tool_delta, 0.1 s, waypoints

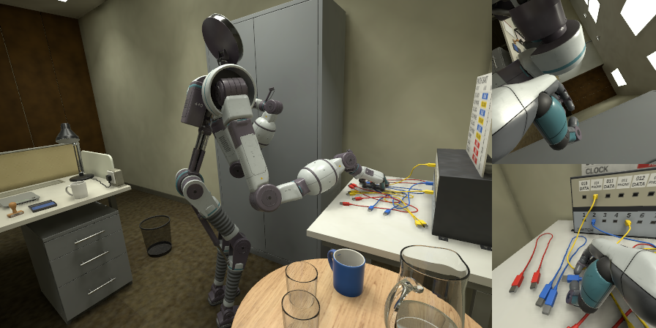R 631 471 1182, 33 82 46, 82 -1 -57, 6, tips 25 39 133, 26 78 135, 9 54 92. L -4 -25 1620, -23 -18 96, 97 -1 24, 7, tips 24 -39 133, 26 -78 136, 9 -54 93. Base. Camera 1251, -2 24 97, 100 7 0

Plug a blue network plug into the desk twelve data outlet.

R499500500500500500494t500504500i501494500m500500499 L500501500500500500499t500500500i500500499m500500499 B501500500
